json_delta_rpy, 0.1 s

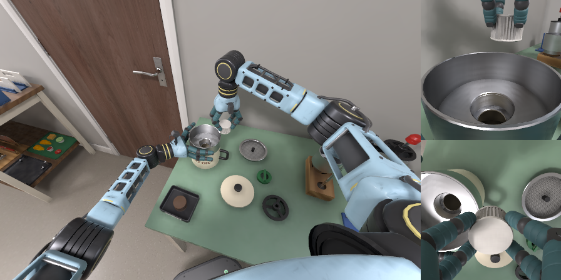R 540 -227 200, 0 0 -100, -13 -99 0, 29, tips 18 -23 131, 19 23 131, -19 23 131, -19 -23 131. L 552 -142 122, 12 -99 -9, -99 -13 0, 112, tips 19 84 120, 19 -87 118, -19 -87 118, -19 86 119. Base. Head -19 49. Camera 128 -27 636, 62 -21 -76, -32 -95 0

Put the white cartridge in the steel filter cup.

{"right": {"position": {"x": 2.1, "y": 17.5, "z": 0.2}, "rotation": {"roll": 0.1, "pitch": 0.0, "yaw": 3.9}, "grip": 0.13, "middle": {"middle_x": 0.0, "middle_y": -1.0, "middle_z": 0.0}}}
